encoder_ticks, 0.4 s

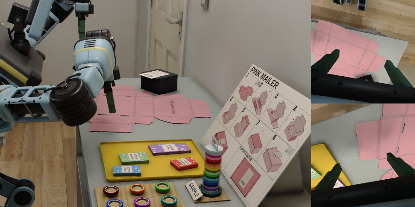R joints 144 45 -75 119 102 -100 78, 471 -171 108, 20 8 -98, 2 100 8, 110. L joints 170 40 -79 103 133 -115 77, 390 186 263, 0 0 -100, 0 100 0, 110. Torso joints 203. Base. Camera 330 -1576 599, 19 92 -33, 98 -19 5
3685,2561,1200,3404,3209,911,2937,110,3979,2502,1152,3222,3559,737,2920,110,203,0,0,2048

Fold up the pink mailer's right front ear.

3695,2543,1214,3383,3309,827,2946,110,3979,2502,1152,3221,3559,736,2920,110,202,0,0,2048
